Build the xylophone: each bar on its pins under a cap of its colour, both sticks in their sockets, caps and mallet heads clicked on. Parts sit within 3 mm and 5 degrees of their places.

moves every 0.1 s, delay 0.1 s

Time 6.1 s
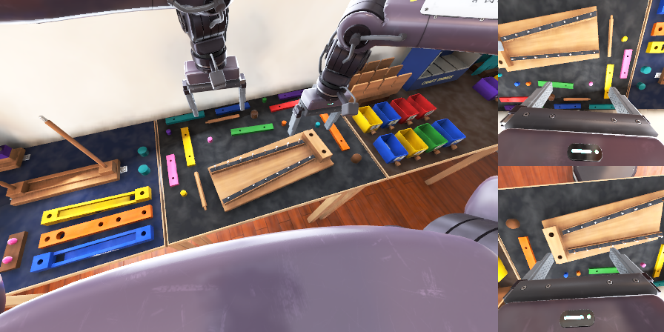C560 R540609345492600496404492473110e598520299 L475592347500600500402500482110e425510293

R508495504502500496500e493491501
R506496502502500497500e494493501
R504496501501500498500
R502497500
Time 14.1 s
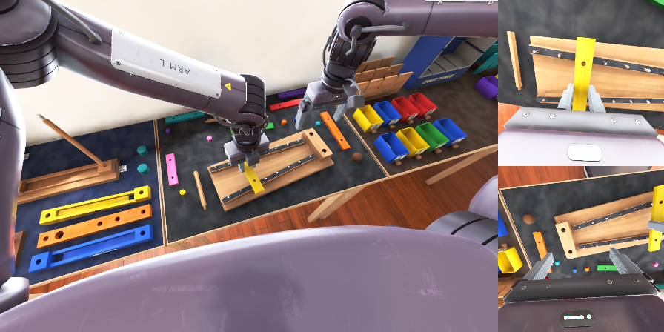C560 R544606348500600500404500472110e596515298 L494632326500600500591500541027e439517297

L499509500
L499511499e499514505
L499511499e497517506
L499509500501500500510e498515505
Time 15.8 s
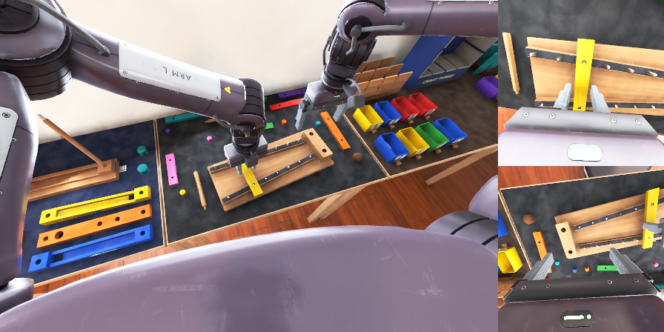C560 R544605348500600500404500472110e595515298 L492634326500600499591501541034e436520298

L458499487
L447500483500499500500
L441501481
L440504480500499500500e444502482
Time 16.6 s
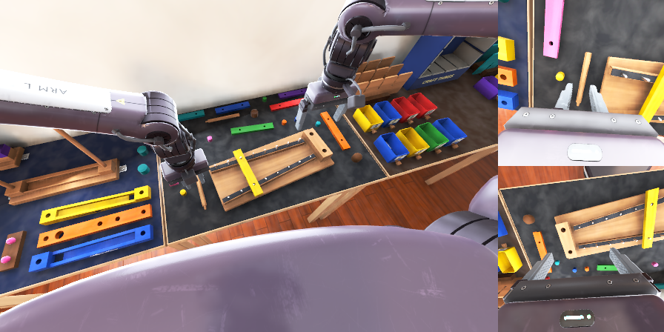C560 R545605348500600500404500472110e596515298 L448638313501600500590499543033e391527283

L484505495
L495501497
hold
hold
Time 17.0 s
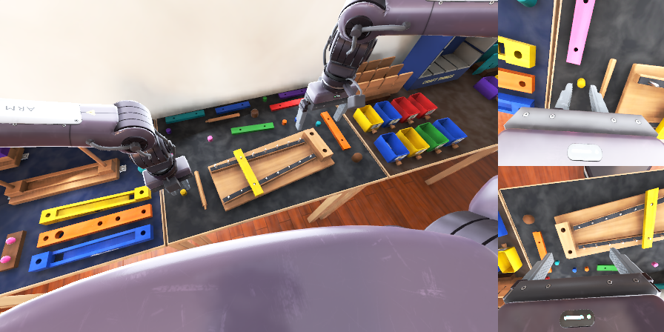C560 R545605348500600500404500472110e596515298 L442639311500600500590500543033e388528280

hold
hold
hold
L500500500
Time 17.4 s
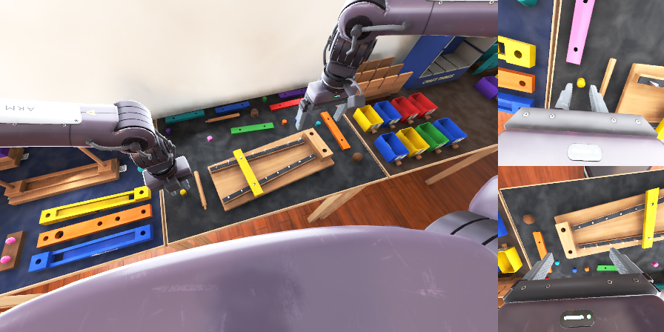C560 R545605348500600500404500472110e596515298 L442639311500600500590500543033e388528281

hold
hold
hold
L499504500
L499508500e500511503
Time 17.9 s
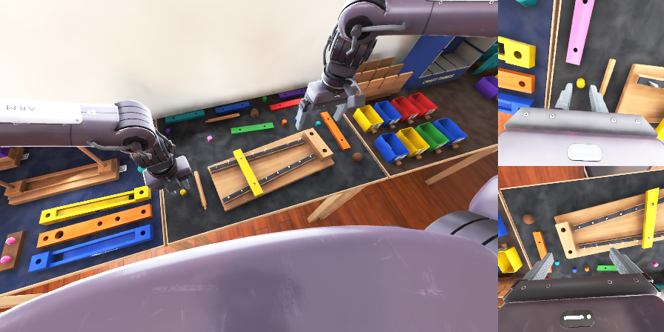C560 R545605348500600500404500472110e596515298 L442640311500600500590500543033e388528281

L499512500e497520502
L499515500500500500467e497522502
L499513499e500516503
L500508499
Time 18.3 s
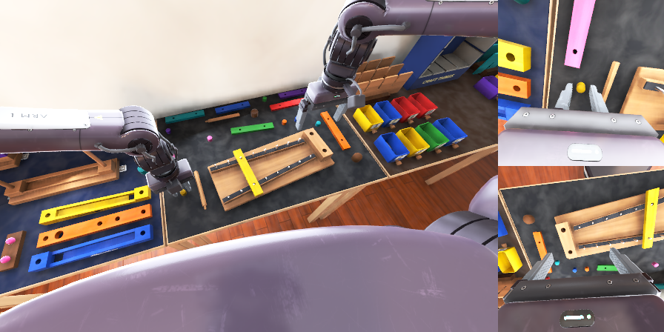C560 R545605348500600500404500472110e596515298 L442645311500600500590500543033e387535281

hold
hold
hold
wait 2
L503492501
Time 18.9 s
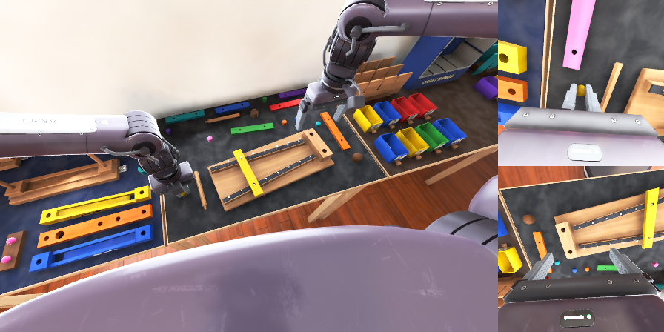C560 R545606348500600500404500472110e596515298 L442647311500600500590500543017e387537282

L510482505
L523469513
L537462520
L547471526500501500500
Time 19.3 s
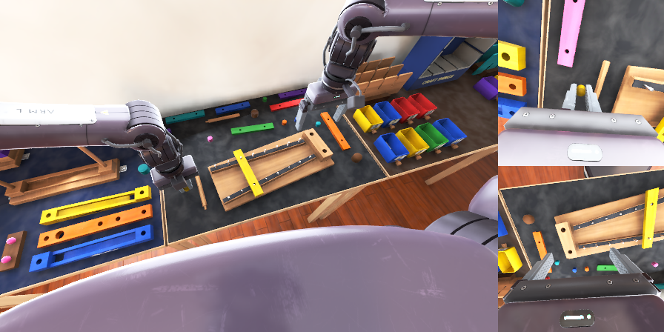C560 R545606348500600500404500472110e596515298 L447640314500600500590500543017e390534284

L552486529e548496529
L554495530500501500500e555500528
L554497530
L548499527
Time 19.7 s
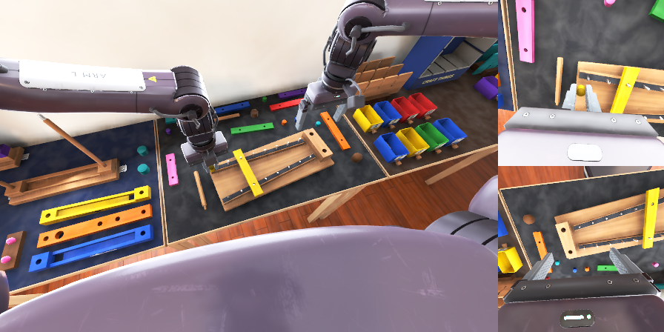C560 R545606348500600500404500472110e596515298 L469631327500600499591501542017e410530295

L540500522501501499500
L526499514
L513499507
L504499502
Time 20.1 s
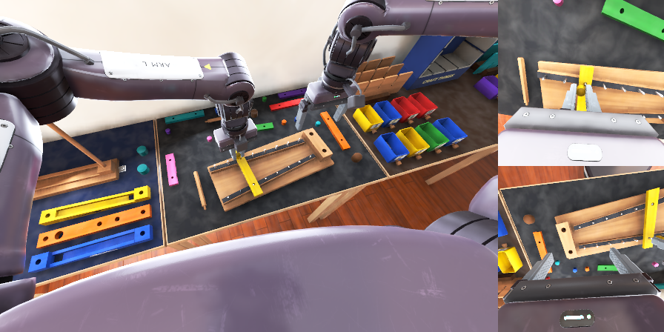C560 R544605348500600500404500472110e595515298 L487631337500600500591500541017e428533301

hold
L499500499
hold
hold
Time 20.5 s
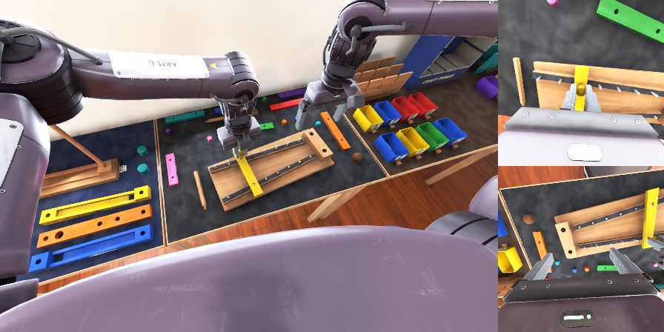C560 R545605348500600500404500472110e596515298 L488631338500600500591500541017e430533301

L499499499
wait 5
L498499498
hold
L499499499
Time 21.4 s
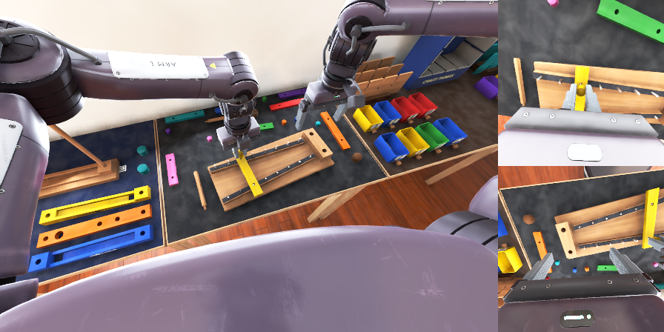C560 R545605348500600500404500472110e596515298 L488631338500600500591500541017e429533301

hold
hold
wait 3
L499503499
L499506499
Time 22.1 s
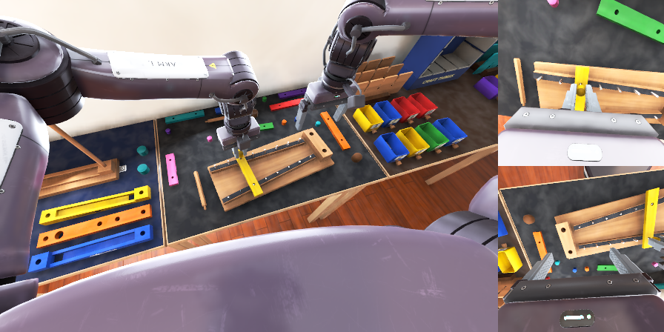C560 R545605348500600500404500472110e596515298 L488632338500600500591500541017e430534301

L499508499
L499508500
L499505499
hold
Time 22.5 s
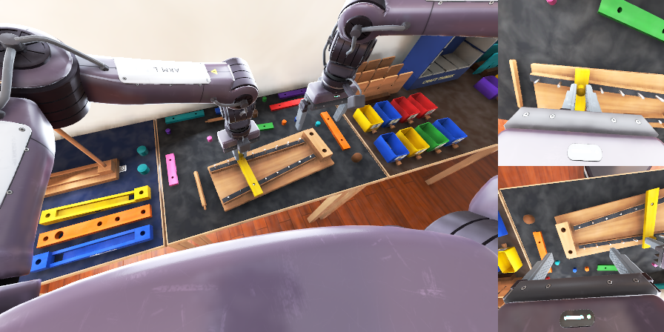C560 R545605348500600500404500472110e596515298 L488635338500600500591500541017e430535301

hold
hold
L499503499
L499507499
L499508499
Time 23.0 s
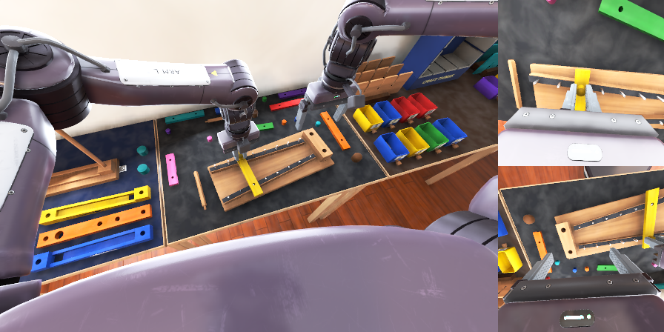C560 R545605348500600500404500472110e596515298 L488636338500600500591500541017e430536302

L499508499500500500513
L499505499
L499502499
hold
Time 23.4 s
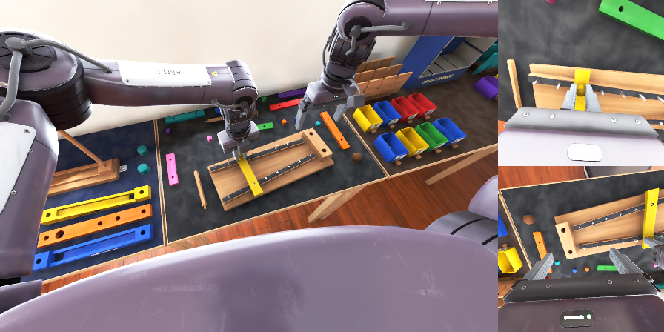C560 R545606348500600500404500472110e596515299 L488636339500600500591500541018e430536302

hold
L500498497
hold
hold
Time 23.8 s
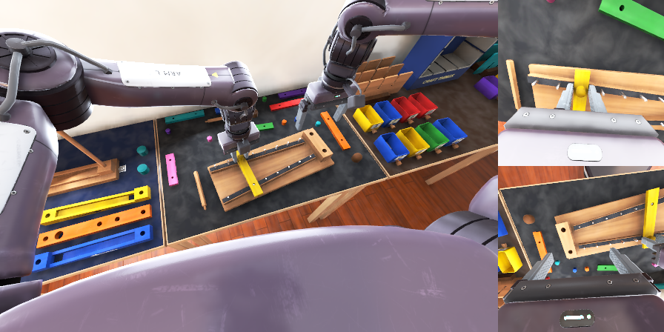C560 R545605348500600500404500472110e596515298 L488637338500600500591500541030e430536302

hold
R500504499500500500460 L499491500
R502510500500500500460 L499482499
R509519506501500500460 L499474498
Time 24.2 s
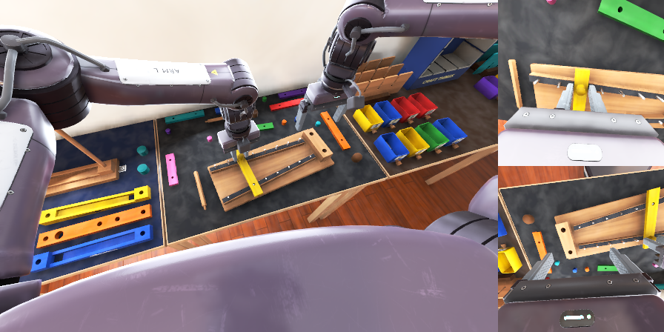C560 R545607348500600500404500472110e596515298 L488634338500600500591500541030e430536301

R517528514 L496473497
R529533525500500500460e502525510 L487482494e489487496
R539534534500500500460e502530511 L475493489
R544535537501501500469e499531512 L460499483
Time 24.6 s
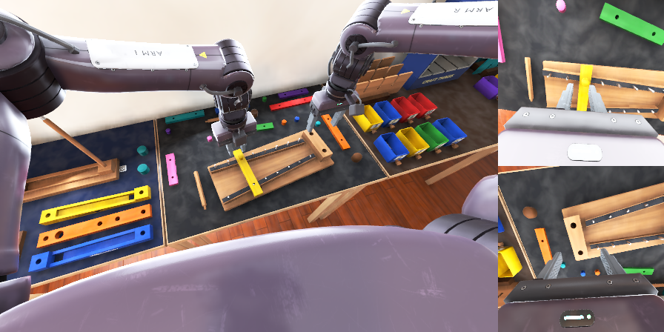C560 R555620357500600499404500472070e597522301 L484625336500600500591500541030e426529300

R544533538e495531513 L448500477
R541532534e490530515 L442500474
R534530529e484528517 L442499473
R523522519e486519513 L442499473
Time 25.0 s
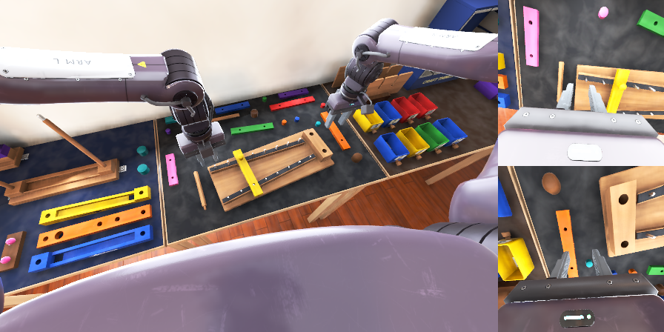C560 R574635372500600500404500473043e596535306 L461626327501600500591499541030e405527292

R511512509e492512507 L443500474
R503504503 L447499476
L455499478
L470499486
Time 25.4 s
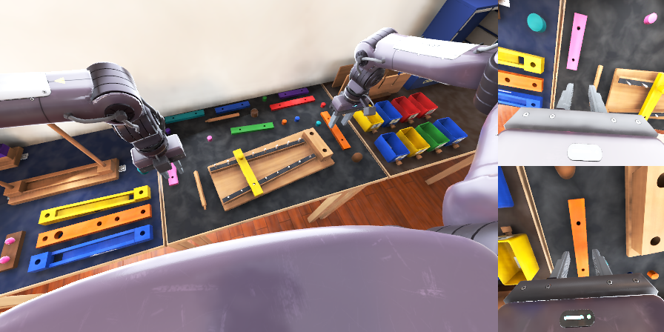C560 R579640377500600500404500473043e593541309 L438625316501600500591499541030e385526276

L484500493
L494500497
hold
L500500499500500501500
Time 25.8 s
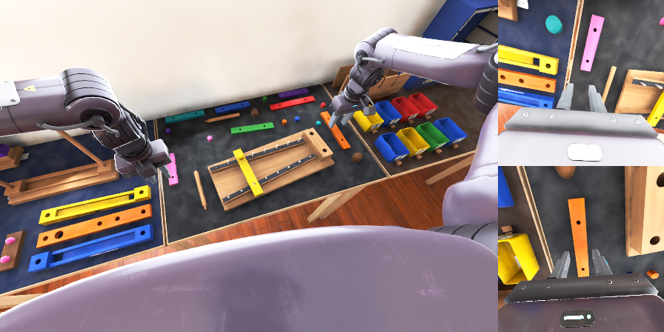C560 R579640377500600500404500473043e593541309 L431625314501600500591500541030e379527269

hold
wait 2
R499498498
hold
R499498498
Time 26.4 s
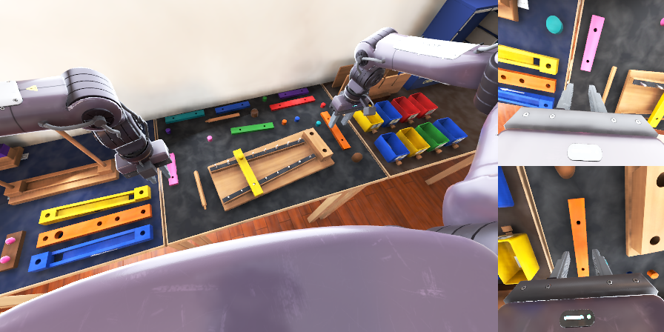C560 R579640377500600500404500473043e593540309 L432625314500600500591500541030e379527270

hold
hold
hold
R500503498
R500507497
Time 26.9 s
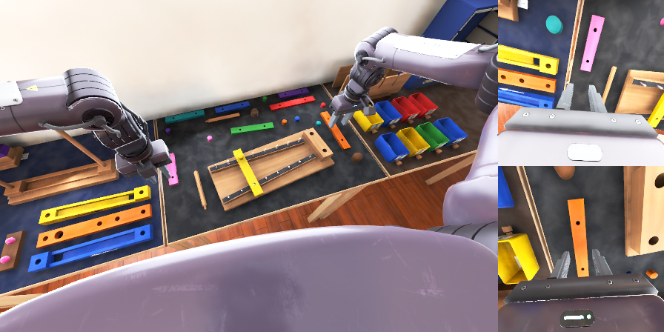C560 R579640377500600501404500473043e593541309 L432625314500600500591500541030e379527270

R500512497
R500514497499500500460
R500511498500500500460
R500507499500500500460
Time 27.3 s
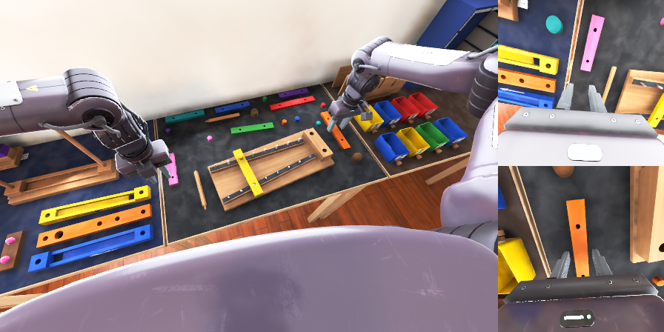C560 R579645376500600500404500473043e592543309 L432625314500600500591500541030e379527270

hold
hold
R499499499501500499468
hold
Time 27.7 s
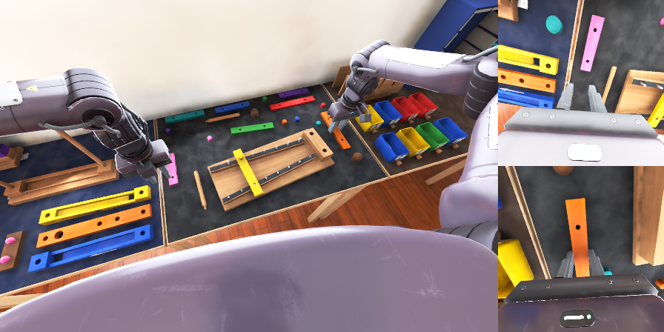C560 R579647376500600500404500473027e592544310 L432625314500600500591500541030e379527270

R499499499500500500500
hold
hold
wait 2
R497491497500497500500
